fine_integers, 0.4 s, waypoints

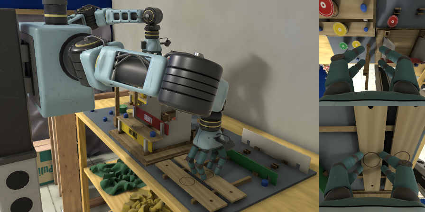R 361 -330 41, 0 -1 -100, -100 2 0, 34, tips 19 -26 131, 19 24 132, -19 29 131, -19 -29 131. L 462 149 240, 0 0 -100, -1 -100 0, 30, tips 19 23 131, 19 -23 131, -19 -23 131, -19 23 131. Base. Camera -164 -862 477, 53 79 -31, 84 -55 3
36061,-32985,4111,21986,-22329,58,3358,1865,-2554,13131,1857,2423,13165,-1857,2943,13109,-1857,-2949,13078,46233,14913,24034,31387,-171,-43,3020,1856,2299,13090,1857,-2340,13066,-1857,-2294,13114,-1857,2321,13093,0,0,0

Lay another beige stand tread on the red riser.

36036,-33109,5816,22005,-22348,18,1873,1866,-354,12331,1857,-577,11865,-1857,-57,12009,-1857,51,12078,46336,14868,24000,31388,-172,-53,2991,1855,2270,13082,1857,-2349,13060,-1857,-2343,13136,-1857,2349,13085,7,-2,1
